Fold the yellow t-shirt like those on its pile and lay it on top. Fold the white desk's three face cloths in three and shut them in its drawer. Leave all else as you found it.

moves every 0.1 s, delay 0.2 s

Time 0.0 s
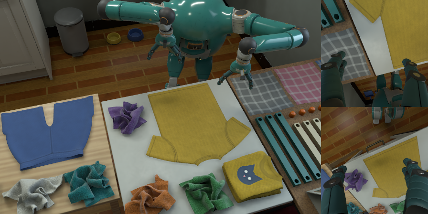C552 R512750520500600499599500490126t500425646i512574647m488574647e446706553 L597767498500600500400500510126t500575645i512426647m488426647e663722530

hold
B501498502
B502494507
B505489513
B507483519
B510478525
B512474530
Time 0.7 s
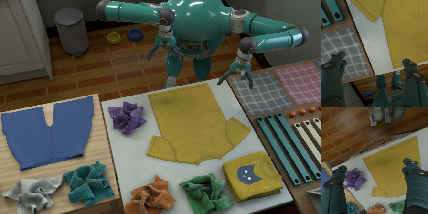C552 R512750518500600499600500493126t500425646i512574647m488574647e445706550 L597767498500600499400500507126t500575645i512426647m488426647e662722531

B513471534
B514468537
B515466540
B516465541
B516466541
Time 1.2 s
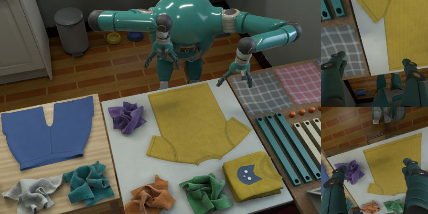C552 R509750506500600499600500507126t500425646i512574647m488574647e438706527 L596767498500600499400500493126t500575645i512426647m488426647e656722540

B515467540
B514468537
B513470534
B512474530
B510479526
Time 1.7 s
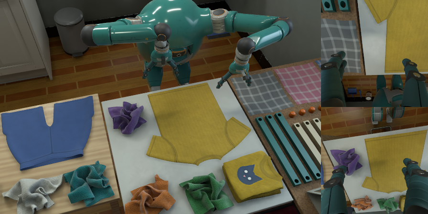C552 R507750493500600499598500522126t500425646i512574647m488574647e435706503 L595767498500600499402500478126t500575645i512426647m488426647e648722549

B507483520
B505488514
B503494507
hold
hold
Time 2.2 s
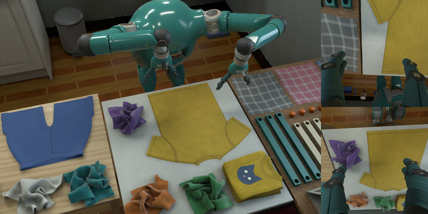C552 R507750486500600499596500528126t500425646i512574647m488574647e434706492 L595767498500600500404500471126t500575645i512426647m488426647e644722552

hold
hold
hold
hold
hold
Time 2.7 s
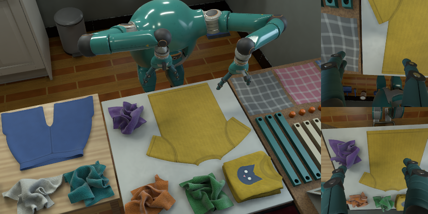C552 R508750486500600499596500528126t500425646i512574647m488574647e434706492 L595767498500600500404500471126t500575645i512426647m488426647e644722552

L500499498500497500500
L500498496499494500500
L500496493499491501500
L501495491498488501500
L501495490498485501500
L500494488498482501500
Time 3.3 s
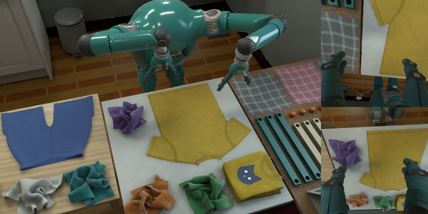C552 R508750486500600499596500528126t500425646i512574647m488574647e434706492 L595766496500600499407499464126t500575645i512426647m488426647e644722551

L500494487498482501500
L501494487497482502500
L501494487497482502500
L500494488498482501500
L500494487498482501500
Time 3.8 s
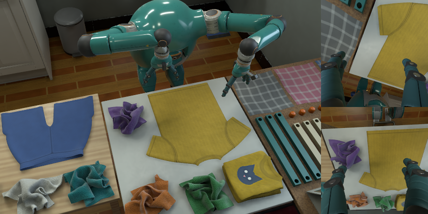C552 R508750486500600499596500528126t500425646i512574647m488574647e434706492 L596763489498600494424495436126t500575645i512426647m488426647e642721549

L500494487497482501500e495494496
L500495487497482501500e495493497
L500495487498482501500
L500495487498482502500
L500495487497482502500
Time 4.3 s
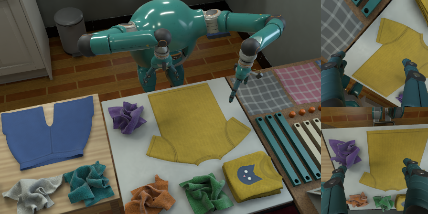C552 R508750486500600499596500528126t500425646i512574647m488574647e434706492 L596760481499599488453489412126t500575645i512426647m488426647e639718546

L500496487497482501500
L500496486498482501500
L500497486498482501500
L500497486498482501500
L500497487497482501500
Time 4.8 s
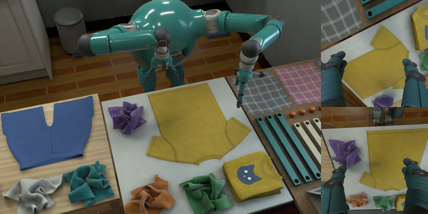C552 R508750486500600499596500528126t500425646i512574647m488574647e434706492 L597757474501599484486485402126t500575645i512426647m488426647e636717542

L500497487497482501500
L500497486498482502500
L499498486498482502500
L499498486497483503500
L500498486496483504500
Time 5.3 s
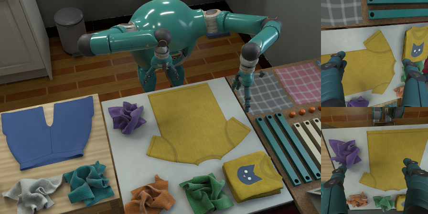C552 R508750486500600499596500528126t500425646i512574647m488574647e434706492 L597756467504598481517481403126t500575645i512426647m488426647e633716539

L500499486496483504500
L500499486496483505500e495496497
L500499486496483505500e495497497
L500498487496483505500
L500499486496483505500
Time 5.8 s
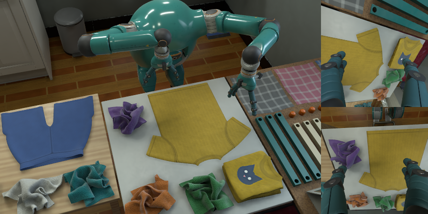C552 R508750486500600499596500528126t500425646i512574647m488574647e434706492 L597755459504597476549477416126t500575645i512426647m488426647e630715536

L500498486496483505500
L499499485497483505500
L499499486497483505500
L499499486496483505500
L500499485496483505500
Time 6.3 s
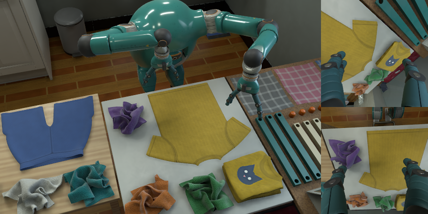C552 R508750486500600499596500528126t500425646i512574647m488574647e434706492 L597754451504595471576478438126t500575645i512426647m488426647e627716533

L500499485496483505500
L499500486496483505500
L499500485496483505500
L499499485496483505500
L499499485496483505500
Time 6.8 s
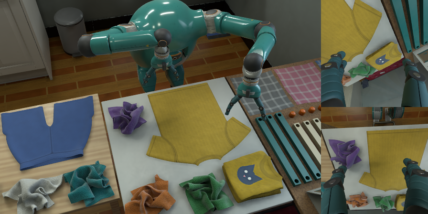C552 R508750486500600499596500528126t500425646i512574647m488574647e434706492 L597754443505594465593483468126t500575645i512426647m488426647e623716530

L499499485496483505500
L499500485496483505500
L499500485496483505500
L499500486497485504500
L499500488497487504500
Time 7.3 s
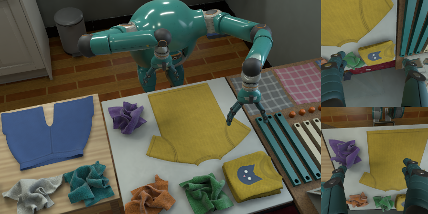C552 R508750486500600499596500528126t500425646i512574647m488574647e434706492 L597753434509591460600491501126t500575645i512426647m488426647e617717525

L499500491498490503500
L500500494498493502500
hold
hold
L500500500
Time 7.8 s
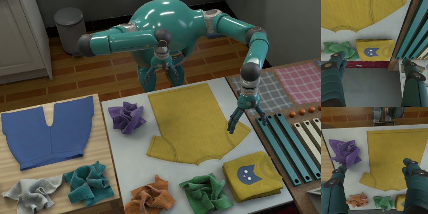C552 R508750486500600499596500528126t500425646i512574647m488574647e434706492 L597753429512590458597498524126t500575645i512426647m488426647e612718522

hold
Rt500504500i500496500m500496500 Lt500496500i500504500m500504500
R503500502t500512500i500488500m500488500 L501501501501500500500t500488500i500512500m500512500
R507501504 L501501503t500488500i500512500m500512500
R512502506500499500500t500510499i500490499m500490499 L502502505502500501500t500490500i500511500m500511500
R515503508500498500500t500507499i500490499m500490499 L504503506503500501500t500493500i500511500m500511500
R518504510500498500500t500506500i500489500m500489500 L504504507503499501500t500495500i500511500m500511500
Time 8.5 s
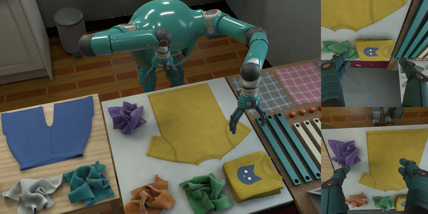C552 R510750488500600499596500528109t500436646i512562647m488562647e437706491 L597753429512590459597498524108t500563646i512438647m488438647e613718522

R520505512500498500500t500506500i500488500m500488500 L504505508504499501500t500495500i500511500m500511500
R521505512t500506500i500487500m500487500 L504506509504500501500t500494500i500511500m500511500
R521506511500498500500t500508500i500488500m500488500e519494497 L504506509504500501500t500492500i500511500m500511500
R520507511t500508500i500488500m500488500 L504507508504499501500t500491500i500511500m500511500
R519507511500498500500t500509500i500488500m500488500 L504507508504499501500t500491500i500512500m500512500
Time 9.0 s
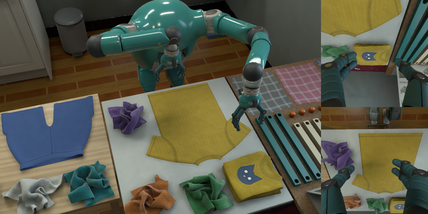C552 R519752493500600499595500531084t500445645i512546647m488546647e445705489 L599756433510593464597499525085t500555646i512453647m488453647e615718523

R519508511t500509500i500488500m500488500 L504508508504500501500t500491500i500512500m500512500
R519508510500498500500t500509500i500488500m500488500 L504508507504500501500t500491500i500511500m500511500
R519509510t500511500i500495500m500495500 L504508508504500501500t500492500i500506500m500506500
R518509510500498499500t500512500i500495500m500495500 L504508508504500501500t500489500i500504500m500504500
R517509510t500512500i500497500m500497500 L503509507503499501500t500488500
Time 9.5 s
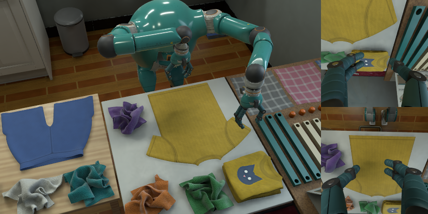C552 R530756500500600499594501535053t500458646i512529647m488529647e456703487 L601760438509595471597499526055t500542646i512470647m488470647e617719524

R517510510501498500500t500502500i500499500m500499500e519499500 L503509507503499501500t500493498i500507498m500507498
R517510509t500507498i500492498m500492498 L503509507504500501500t500497500i500501500m500501500
R517510510500498500500t500504500i500499500m500499500 L504510507504500501500t500498500i500499500m500499500
R516511510500498500500t500504500 L503510507504499501500
R516511509500498500500t500504500i500497500m500497500 L503511507504499501500e503501502
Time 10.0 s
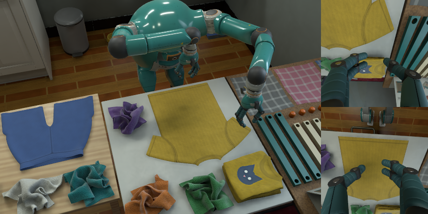C552 R539762505500600500593500538035t500471645i512523646m488523646e467703487 L603765442507597478596499526035t500529645i512476646m488476646e620721525

R516511508500498499500t500514496i500489497m500489497 L503511506504500501500
R515512509500498499500t500501500i500501500m500501500 L503510506504500501500
R514512509500498500500i500505501m500505501 L503511506504500501500
R515512508 L503511506503500501500
R515513508500499500500t500497501 L503511506503500501500
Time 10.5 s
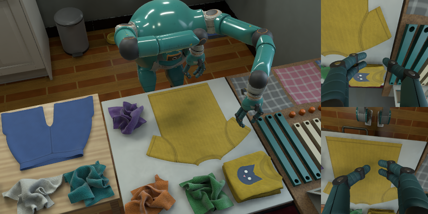C552 R549769511500600500591500542020t500481644i512518645m488518645e479706487 L604771446505599486596499527036t500527646i512474647m488474647e622724526

R514513508500498500500e515502502 L503512506504499501500
R513513508 L503513506504499501500
R513514508 L502513506503500501500
R513516508500499500500 L502514506
R512516507 L503514505502500501500
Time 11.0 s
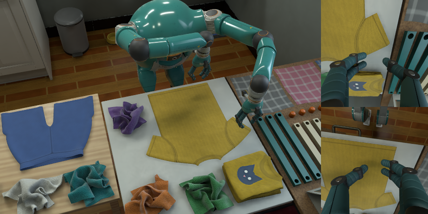C552 R556775516500600500590500544029t500476645i512523646m488523646e487707488 L606777450503600492596500528036t500527646i512474647m488474647e623726526

R511517507500499499500 L503515505503500501500
R511519508500499499500 L502516505503500500500
R511519507 L501517505502500500500
R511519507500499500500 L502517505502500501500
R510518506e513507503 L502516504502500501500
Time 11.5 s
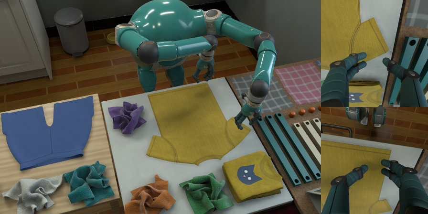C552 R563785521500600500589500546030t500476645i512523646m488523646e497713489 L607786453502600497596499528036t500527646i512474647m488474647e626730527

R508516505 L501513503502500501500
R506511503 L501510503
R503508502 L501507502501500500500
R502504501 L500504501
hold
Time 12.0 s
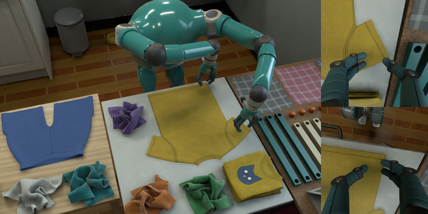C552 R567794523500600500588500547030t500476645i512523646m488523646e502717490 L608794455500600500596500528036t500527646i512474647m488474647e627733527

hold
hold
L500501500
L501503500
L502505500
L502506499
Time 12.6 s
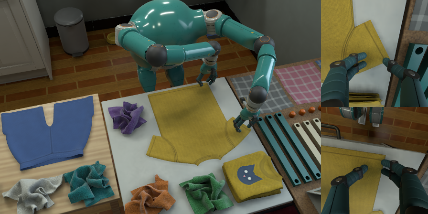C552 R567794524500600500589500547030t500476645i512523646m488523646e503717490 L608795455500600500596500528036t500527646i512474647m488474647e627734527

L501506499
L500506500
L500506501
L500506500
L500505500
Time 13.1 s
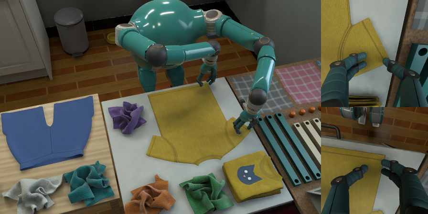C552 R567794524500600500589500547030t500476645i512523646m488523646e503717490 L608798455500600500596500528036t500527646i512474647m488474647e627735527

L500500500
hold
hold
hold
hold
hold
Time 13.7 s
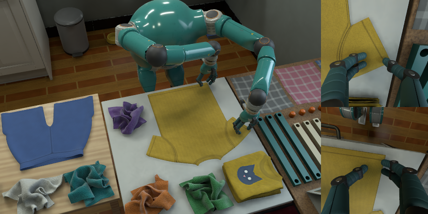C552 R567794524500600500589500547030t500476645i512523646m488523646e503717490 L608798455500600500596500528036t500527646i512474647m488474647e627736526

hold
L500501500
L500502500
L500503500
Lt500498500i500501500m500501500
L500503500t500495498i500504499m500503499
L499504500t500488496i500509498m500509498
Lt500479492i500516495m500516495
L499503500t500473488i500522492m500522492
Lt500479491i500518494m500518494
L499501499t500491498i500510498m500510498
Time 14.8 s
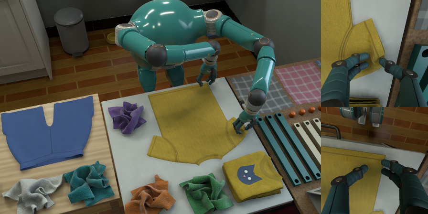C552 R567794524500600500589500547030t500476645i512523646m488523646e503717490 L608799455500600500596500528016t500515642i512482644m488482644e627736526

L499502499t500497501i500506500m500506500
L498503500t500500502i500503500m500503500
L498504500t500500502i500502500m500502500
Lt500502502i500501501m500501501
L498504499t500500502
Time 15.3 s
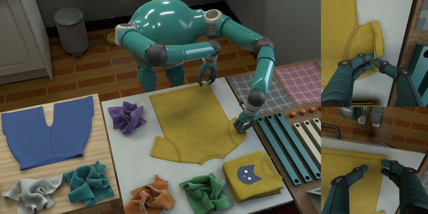C552 R567794524500600500588500547030t500476645i512523646m488523646e503717490 L607800455500600500596500528000t500505640i512492643m488492643e627736526

Lt500499501i500501501m500501501
L498504500t500493498i500505499m500505499
L498504500t500491496i500506498m500506498
L498504500t500485492i500511495m500512495
L498503500i500512495
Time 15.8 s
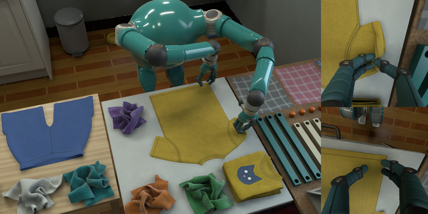C552 R567794524500600500589500547030t500476645i512523646m488523646e503717490 L606799455500600500596500528000t500506642i512493644m488493644e626736526

L498503500t500480488i500516492m500516492
L498503500t500479488
L498503500i500516492
Lm500516492
L499504500
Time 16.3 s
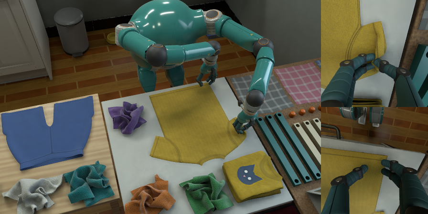C552 R567794524500600500589500547030t500476645i512523646m488523646e503717490 L606799454500600500596500528000t500506642i512494644m488494644e626736525

hold
L499503500
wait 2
Lt500479487
R500502500
R501504500
R501506500
R501506500
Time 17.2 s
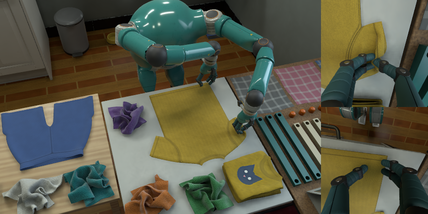C552 R567795524500600500589500547030t500476645i512523646m488523646e503717490 L605799454500600500596500528000t500505642i512494644m488494644e626736525

R501506500
R501506499
R500506499
R500505500
R500506500
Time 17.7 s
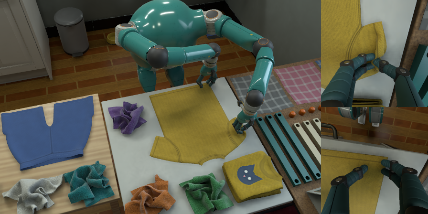C552 R568798524500600500589500547030t500476645i512523646m488523646e504719490 L605799454500600500596500528000t500505642i512494644m488494644e626736525

R500506499
R500506499
R500500499 L500500500
Ri500501501
Ri500501501
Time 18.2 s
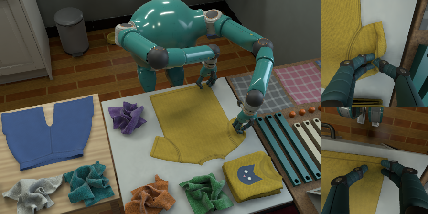C552 R568800524501600500588499547029t500476645i512522646m488522646e504721490 L605799454500600500596500528000t500505642i512494644m488494644e626736525

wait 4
R500502500
hold
R499503500
Rt500502500i500499500m500499500
R498503499t500509498i500494499m500494499
Rt500517494i500487496m500487496
R497502499t500525489i500479493m500480493 L500501499
R497502499t500523489i500480493m500481493
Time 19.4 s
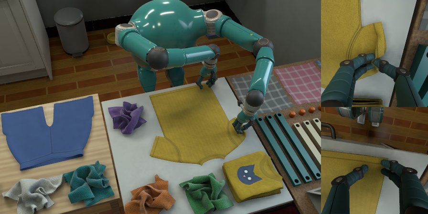C552 R568800524500600500588499547026t500479645i512521646m488521646e504721490 L605799454500600500596500528000t500505642i512494644m488494644e626736525

R498501498t500513494i500488496m500488496
R498502499t500507498i500493498m500492498
R498503499t500504499i500495499m500495499 L500501500
R498503499t500506498i500494498m500493498
R497503499t500505499i500494499
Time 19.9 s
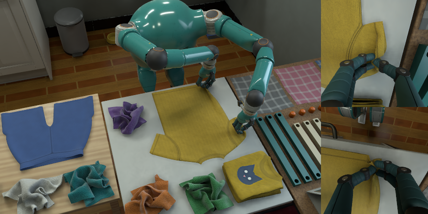C552 R567800523500600500588500547000t500495640i512508643m488509643e503721489 L605799454500600500596500528000t500505642i512494644m488494644e626736525

R497503499t500511495i500490496m500489496
R497503498t500513494i500488496m500488496
R497503498t500517490i500484493m500484493
R497503499t500518489m500483492
R497503499i500483492m500482492
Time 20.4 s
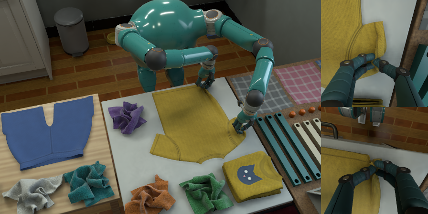C552 R566800523501600500589499547000t500495641i512508643m488508644e502721488 L605799454500600500596500528000t500505642i512494644m488494644e626736525

R497503498t500518489
R497503498
Rt500519489i500483492
hold
hold
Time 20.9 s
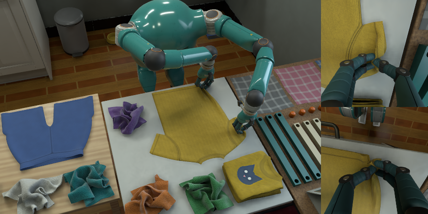C552 R565800522500600500588500547000t500495641i512507644m488507644e501721488 L605799454500600500596500528000t500505642i512494644m488494644e626736525

Rm500482491
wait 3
R499502500500500500500 L499497500
R499500500500501499500 L498493500499500499500
R499498500501502498500i500482491 L497489499498500498500
R499495500501502497500 L495485499499500497500
R499493500501502496500 L492482498499500497500
R499492499501502495500 L490482498498500497500
